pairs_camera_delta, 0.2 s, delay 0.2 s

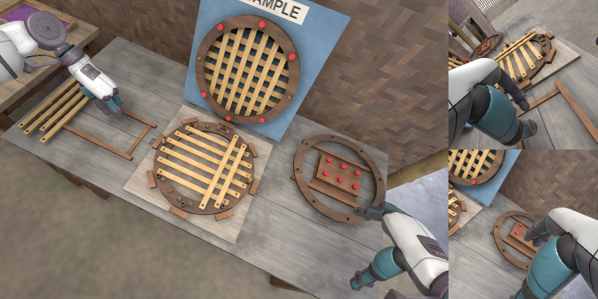R 279 195 457, -14 46 87, 37 -80 48, 119, tips 21 -14 152, 30 130 154, 6 130 155. L -366 -127 732, -5 50 86, -91 -38 17, 5, tips 29 -40 154, 30 -81 155, 7 -50 81. Base. Camera 729, 13 -47 -87

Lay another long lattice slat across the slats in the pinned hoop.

R: position x=+0 y=+0 z=+0 thumb thumb_x=+0 thumb_y=+0 thumb_z=+0 index index_x=+0 index_y=+0 index_z=+0 | L: position x=-96 y=-40 z=+9 rotation rx=-0.2 ry=-1.0 rz=-0.1 grip=-1 thumb thumb_x=+0 thumb_y=+0 thumb_z=+0 index index_x=+0 index_y=+0 index_z=+0 middle middle_x=+0 middle_y=+0 middle_z=+0
